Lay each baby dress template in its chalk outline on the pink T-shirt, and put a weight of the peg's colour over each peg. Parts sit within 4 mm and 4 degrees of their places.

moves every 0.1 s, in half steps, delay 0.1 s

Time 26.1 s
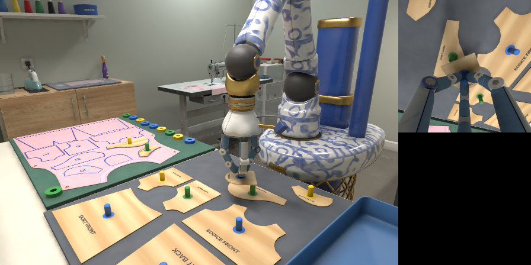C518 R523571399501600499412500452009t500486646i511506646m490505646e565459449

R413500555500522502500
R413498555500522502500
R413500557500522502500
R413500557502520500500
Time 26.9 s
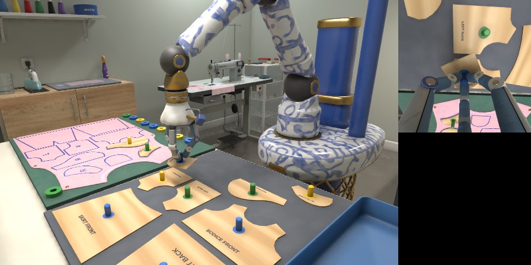C518 R485571424501600499401500483009t500486646i511506646m490505646e547466451

R411500558500522502500
R411500556500522502500t500506498i493495497m507496496
R413500555500522502500t500505498i494496497m506497497
R413500555500522502500t500506497i493495496m507496496
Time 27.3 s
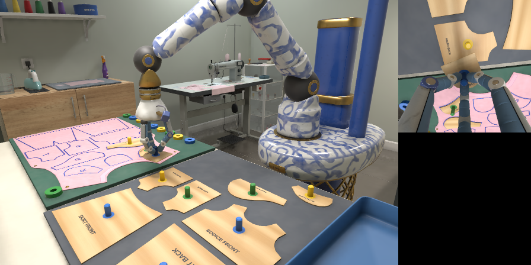C518 R465571437500600499400500500009t500486646i511506646m490505646e536474454

R413500557500522502500t500507497i492495496m508495496
R413500555500520502500i491495495m509495495
R413500553500520502500
R418504550500520502500
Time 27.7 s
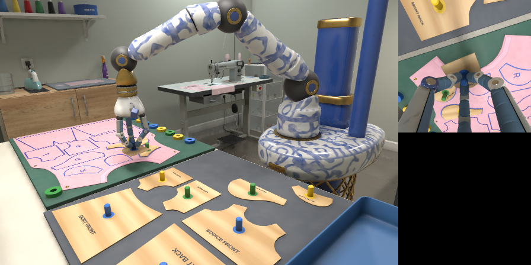C518 R446571450500600499401500516009t500486646i511506646m490505646e523487458

R430510545500518502500
R450516532500512502500
R472522516500506502500
R487516506
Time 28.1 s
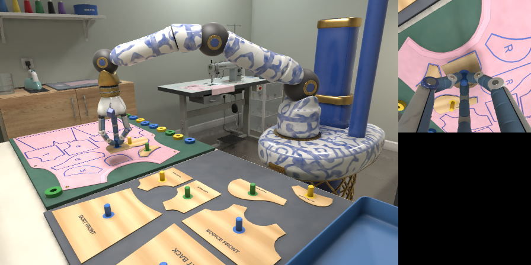C518 R434574458500600499404501527009t500486646i511506646m490505646e514500462

hold
R500500500
hold
R500502500
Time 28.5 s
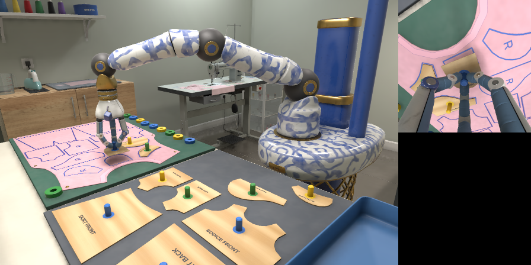C518 R433576459500600499404500527009t500486646i511506646m490505646e514501462

R500520500500496500500
R500544502500492500500t500506497i493495496m507496496
R500544502500492500500t500503499i497498499m503498499
R500526500t500499500i501500500m499500500
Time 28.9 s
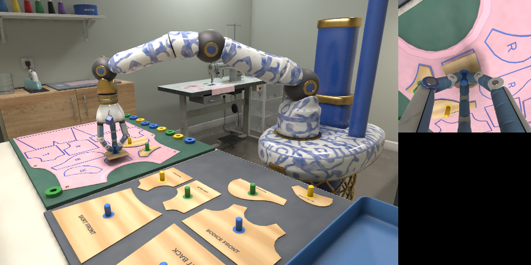C518 R433582459500600499403500524009t500486646i511506646m490505646e513503462

R502510500i501501500m499501500
Rt500498500i501501500m499501500
R500500500t500498500i502501500m498501500
Rt500495500i504502500m496502500
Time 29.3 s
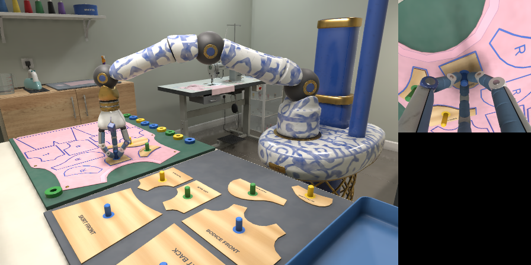C518 R433584459500600499403500523013t500484646i512507647m488506647e513503462

Rt500495500i505503500m494504500
Rt500497500
R500484500i503502500
R502464498
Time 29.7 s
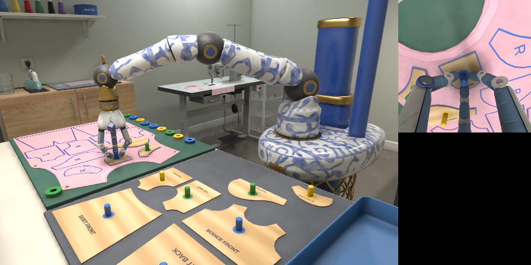C518 R433584459500600499403500523024t500480646i517510647m483510647e513503462

R510452482
R520450459500500502500
R531462435498498502500
R540478415498496502500
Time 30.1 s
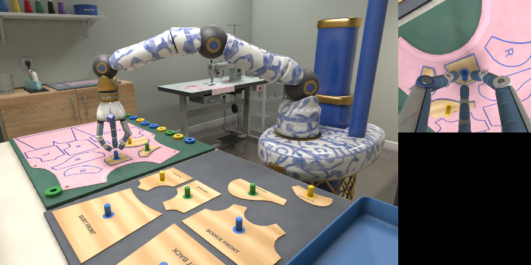C518 R435574453498600499403499523025t500479646i518511647m482510647e517495458

R543492407498496502500
R544496403498496502500t500499500
R545498404499498504500
R547500404497498505500
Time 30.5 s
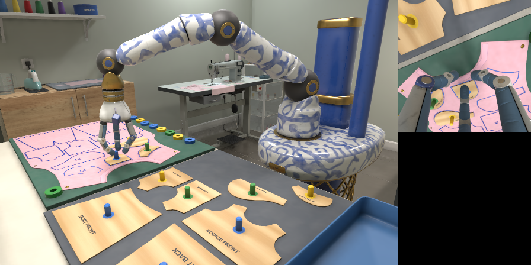C518 R445572432496600498402497520025t500479646i518511647m482510647e525487448

R547500404496496503500
R545500404498496502500
R543500405498496502500
R543498405496496503500
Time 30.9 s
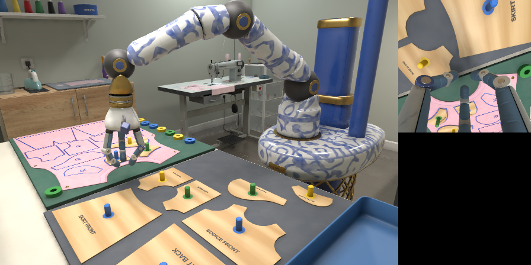C518 R454573411494600497402494518026t500479646i518511647m482510647e532485439

R544500403497496505500
R544500403
R546500402498498502500
R544500403496496503500
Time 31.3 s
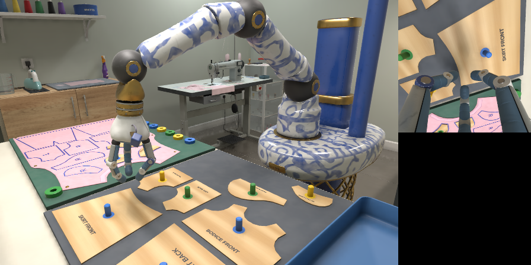C518 R464572389491600495402492515026t500479646i518511647m482510647e538486430

R545498404497496505500
R545498404497496505500
R544500403
R544500403496496503500
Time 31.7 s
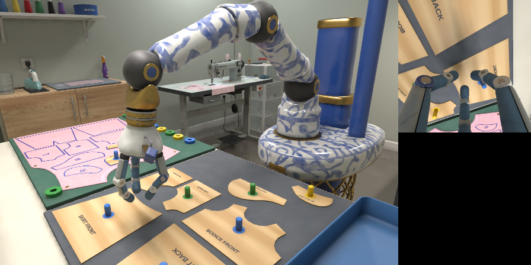C518 R474572368489599493401490513026t500479646i518511647m482510647e542491421

R544500403497496505500
R545500404497496505500
R539504411
R535508422498498502500
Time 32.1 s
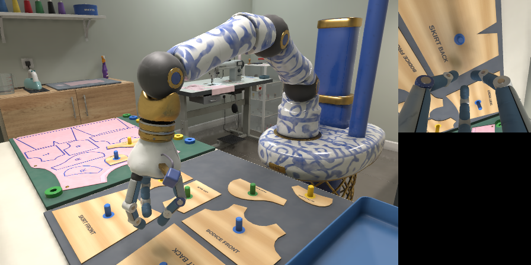C518 R483572347487599492401488511026t500479646i518511647m482510647e546502411

R526516442498498502500
R517522465498498502500
R506518485
hold
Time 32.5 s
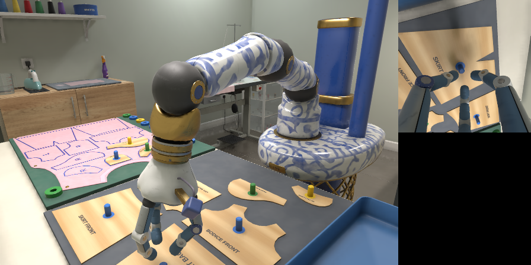C518 R488576336485599491401486510026t500479646i518511647m482510647e546511407

hold
R500500500
hold
R500508500
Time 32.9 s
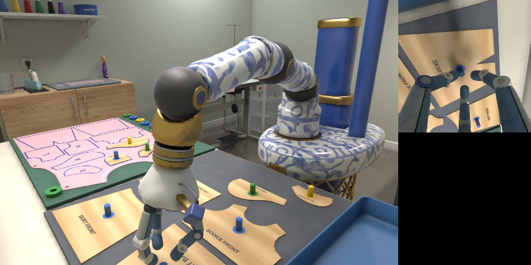C518 R488577336485599491401486510026t500479646i518511647m482510647e546511407

R498520502500500498500
R499530504499500496500
R499534504499498496500t500501500i499499500m501499500
R498530502t500504500i496497500m505497500
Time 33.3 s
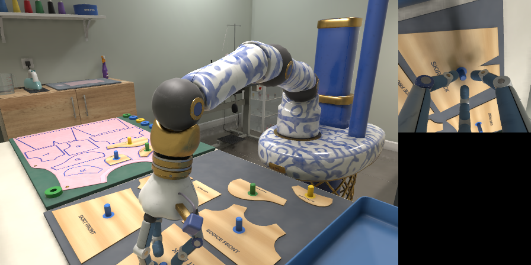C518 R488583337488599491401489509026t500479646i518511647m482510647e545513407

R498520500
R500510500t500504500i495497500m505497500
Rt500504500i495498500m505497500
Rt500504500i495498500m505497500
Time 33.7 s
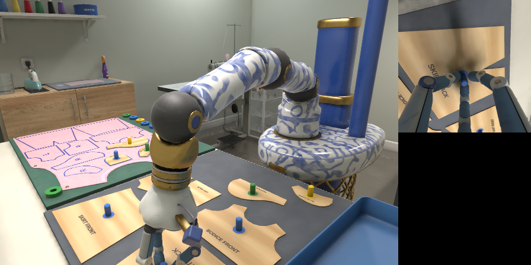C518 R488586336488599490401489509014t500484646i513507647m487507647e545514406

Rt500504500i495497499m505497499
Rt500499500i495497500m501499499
R500486500t500503499i496497498m505497497
R500466502t500506497i492496495m509495495
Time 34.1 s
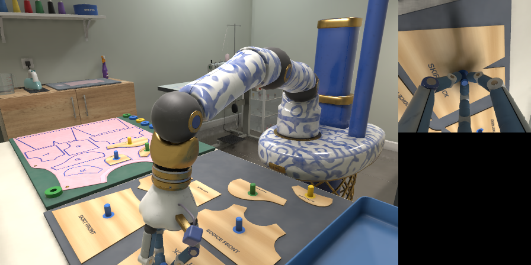C518 R488585336488599490401489509011t500484647i510506648m489506647e545514407

R497444507500496500500i494497496
R492428511502492500500i494497496
R485436524502482500500t500507497i493496496m509495495
R477456538500470498500i492496495
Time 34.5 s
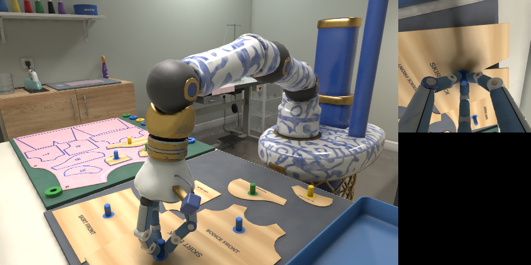C518 R486572339488599490401488501009t500485647i510506646m490506647e544508409

R472476547500466498500t500508496i491496495m510494494
R472492545502464500500
R474500544502464500500
R471500547500464500500
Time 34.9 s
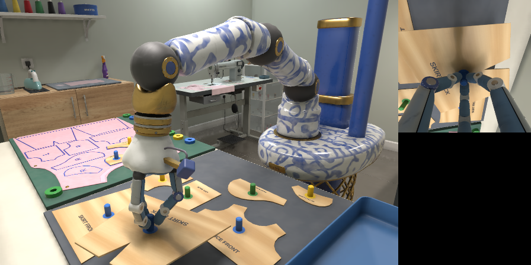C518 R480569349492599487404489475008t500486646i510506646m490506647e541499416

R471498547500464500500
R472498545502466500500
R472500545502464498500
R472500545502464498500
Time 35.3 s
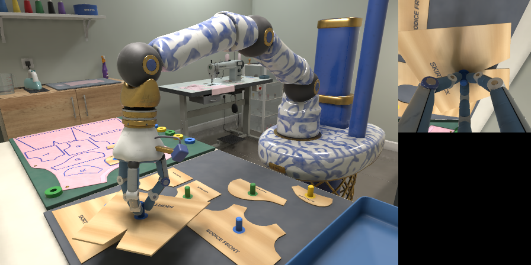C518 R474569359496599486414489450008t500486646i510506646m490506647e536496423

R472500545502464500500
R472498543500464500500
R472498543500466500500
R470500545502466500500
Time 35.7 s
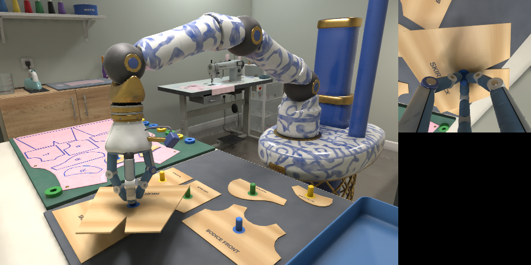C518 R468569368500599485431489429008t500486646i510506646m490506647e531496428

R472500545502464500500
R472500545500464500500
R472500545500464498500
R472500543502464498500i492495496m509493495
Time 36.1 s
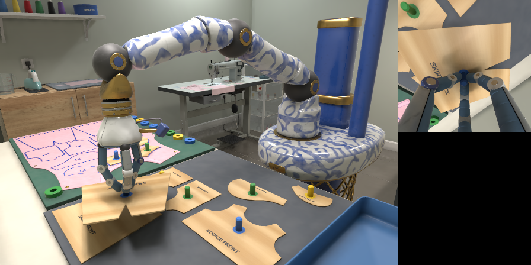C518 R462569378504599485453489413008t500486646i510506646m490506647e526498434

R472500543502464500500
R472500543500464500500
R474498540500468500500
R477500536502472500500
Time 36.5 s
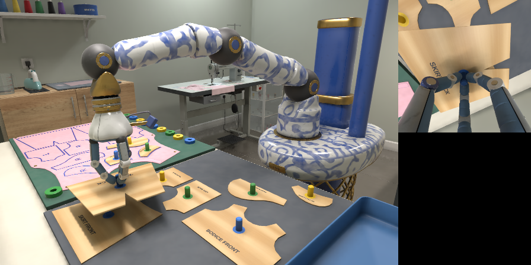C518 R456569388508599487477489403009t500486646i510506646m490505647e521503438

R482500527502478500500
R487500518500484500500
R493498509500490500500
R499498504
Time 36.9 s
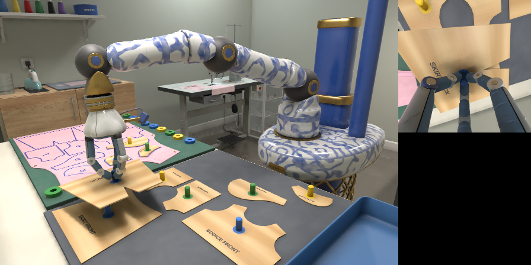C518 R453569392509599488490489401009t500486646i510506646m490505647e518508439

hold
hold
hold
B500497500
B500491500
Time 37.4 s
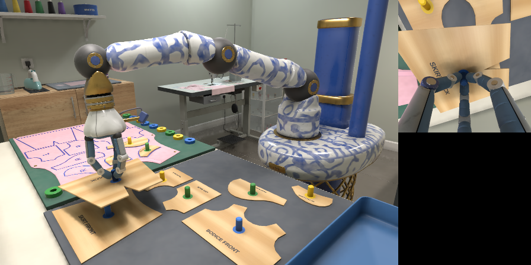C518 R453569392509599488491489401009t500486646i510506646m490505647e518508439

B500485500
B500480500
B500476500
B500471500
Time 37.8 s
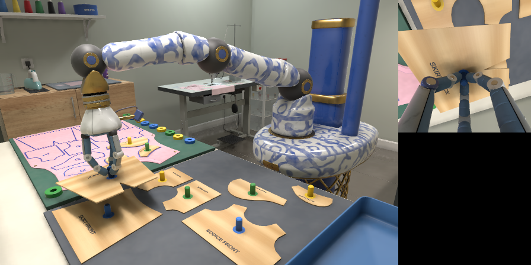C518 R447569399509599488491489401009t500486646i510506646m490505647e513508445

B500466500
B500462500
B500458500
B500453500
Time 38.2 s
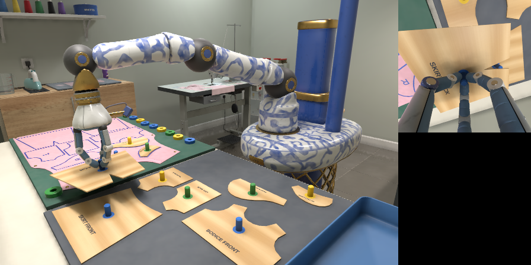C518 R437569411509599488490489401009t500486646i510506646m490505647e502508458

B500449500
B500446500
B500444500
B500442500
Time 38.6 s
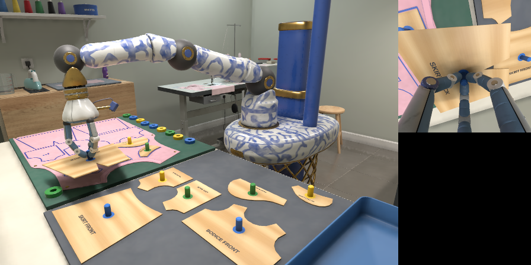C518 R421569429509599488490489401009t500486646i510506646m490505647e487508476

B500440500
B500438500
B500436500
B500436500
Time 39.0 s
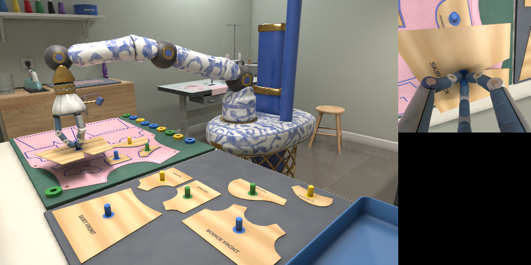C518 R404569450509599488490489401009t500486646i510506646m490505647e470508497

B500436500
B500436500
B500437500
B500438500
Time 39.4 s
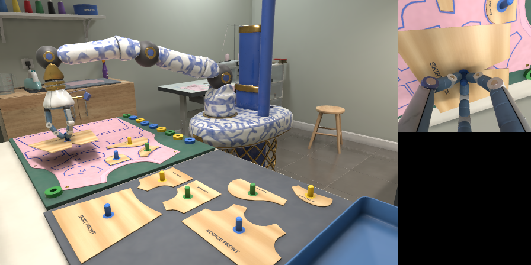C518 R386569472509599488490489401009t500486646i510506646m490505647e452508518

B500440500
B500442500
B500444500
B501447500
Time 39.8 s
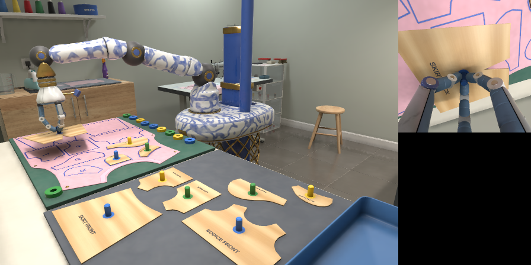C518 R369569491509599488491489401009t500486646i510506646m490505647e435508538

B501451500
B500454500
B499457500
Rt500508496i492496496m509492495 B500461500
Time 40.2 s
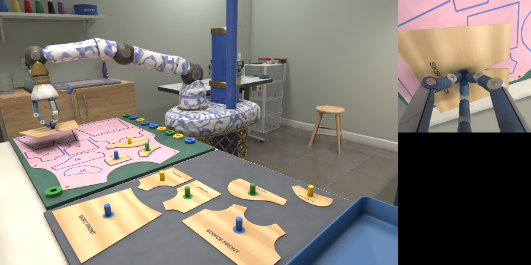C518 R356569507509599488490489401009t500486646i510506646m490505647e422508553

B500467500
B500472500
B500476500
B500481500
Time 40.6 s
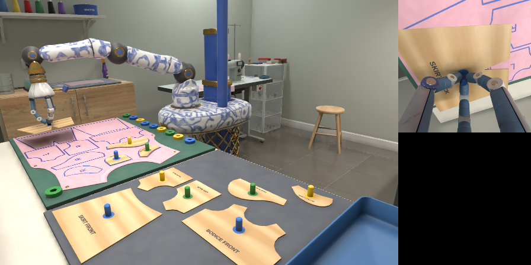C518 R348569517509599488490489401009t500486646i510506646m489505647e414508563

B500487500
B500492500
hold
hold
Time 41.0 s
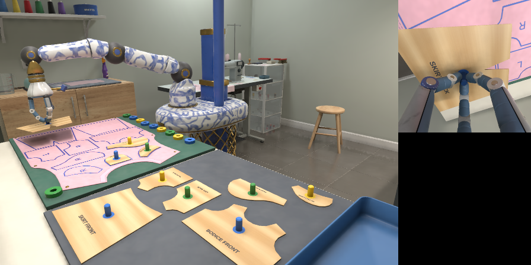C518 R345569520509599488490489401009t500486646i510506646m489505647e411508566

hold
hold
R500502500
R502514498501500504500
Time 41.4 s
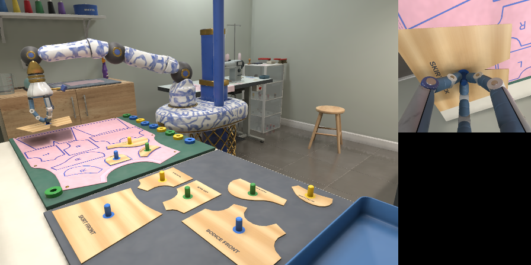C518 R345569520509599488490489401009t500486646i510506646m489505647e411508566

R504526497503498506500
R506534497503498508500i493496496m510493494
R503540495503498510500
R503540495503498508500
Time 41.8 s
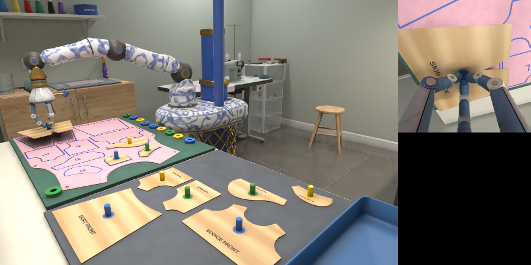C518 R346576519504599491492491401009t500486646i510506646m490505647e413503566

R503540495501498506500t500507497i495497498m507494496
R502530498t500502499i498499499m502498499
R500516500t500499500i501500500m499500500
R500508502t500499500i501501500m499501500
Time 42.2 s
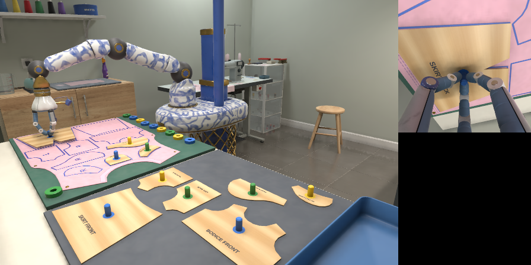C518 R346583518501600491493491401010t500485647i511506647m489506648e413503565

Rt500498500i502501500m498501500
Rt500498500i502501500
Rt500494500i506503500m494503500
Rt500495500i506504500m494504499
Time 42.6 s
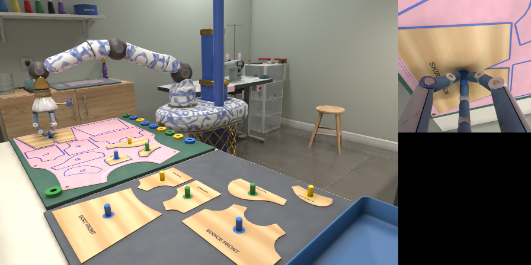C518 R346583519501600491493491401016t500482647i513507647m486507648e413503566

R500498500t500498500i505503500
R500484500
R504466497m499501500
R523458489502498500500
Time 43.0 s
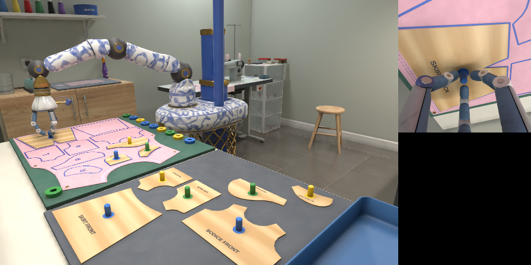C518 R346580518501600491493491401025t500479647i518510647m482510647e414502566

R547460477502494500500t500499500
R568472468502492500500
R581486462502490500500
R587494457502488500500
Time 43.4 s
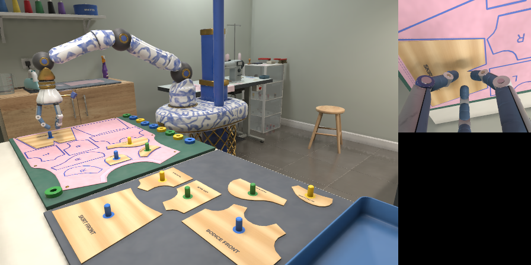C518 R360574512501600493499493400026t500479647i518510647m482510647e422491564

R590498454502488500500
R590498454502490500500
R588498455504490499500
R589500457504488499500
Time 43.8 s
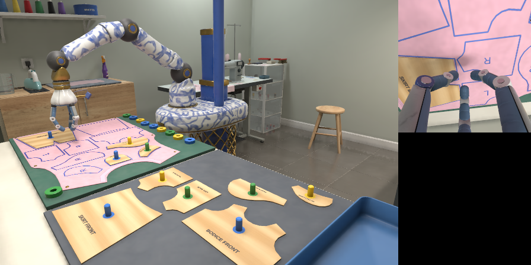C518 R379574501501600495507495400026t500479647i518510647m482510647e431483560

R589500457502488500500
R589498457502490500500
R588500455502490502500
R588500455502488502500
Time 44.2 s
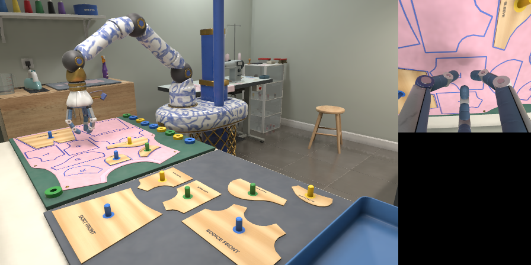C518 R399574491501600497516497401026t500479647i518510647m482510647e440479556

R589500457502488500500
R589498457502488500500
R588498455502490500500
R581500458502490500500
